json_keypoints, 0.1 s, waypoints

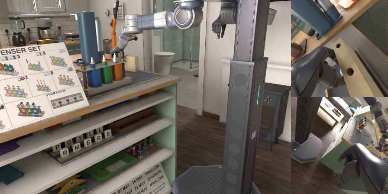R 270 -439 1094, 0 0 -100, -4 100 0, 18, tips 15 24 124, 15 70 126, 7 43 74, -10 40 66, -21 39 59. L 735 84 934, -1 1 -100, -100 0 1, 44, tips 15 -17 125, 24 -76 125, 6 -76 126, -10 -41 66, -22 -39 60. Base. Camera -574 1143 1247, 67 -67 -32, -71 -70 -3
{"right": {"points": [269.8, -439.2, 1213.6, 270.4, -457.9, 1093.6, 268.9, -419.9, 1093.7], "thumb": [15.0, 23.9, 124.0], "index": [14.9, 70.5, 125.6], "middle": [6.5, 43.4, 74.5], "ring": [-9.7, 39.9, 66.0], "little": [-21.1, 39.4, 59.4]}, "left": {"points": [736.4, 83.7, 1053.8, 703.6, 84.5, 934.1, 767.3, 84.2, 933.6], "thumb": [15.2, -17.2, 124.6], "index": [23.7, -75.9, 125.4], "middle": [6.1, -76.1, 125.7], "ring": [-10.1, -40.6, 66.1], "little": [-21.7, -39.0, 59.5]}, "base": [0.0, 0.0, 0.000]}

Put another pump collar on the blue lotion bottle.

{"right": {"points": [270.0, -438.9, 1213.8, 270.4, -457.2, 1093.8, 269.1, -420.0, 1093.8], "index": [14.9, 70.9, 126.0], "middle": [6.5, 43.4, 74.6], "ring": [-9.7, 40.8, 66.1], "little": [-21.8, 39.1, 59.5]}, "left": {"points": [736.3, 84.3, 1047.0, 704.9, 85.5, 927.3, 766.0, 84.9, 926.8], "thumb": [15.2, -19.2, 124.5], "index": [23.7, -74.9, 125.4], "middle": [6.1, -75.0, 125.7], "ring": [-10.1, -40.6, 65.8], "little": [-21.3, -38.2, 58.9]}, "base": [-0.5, 0.1, 0.000]}
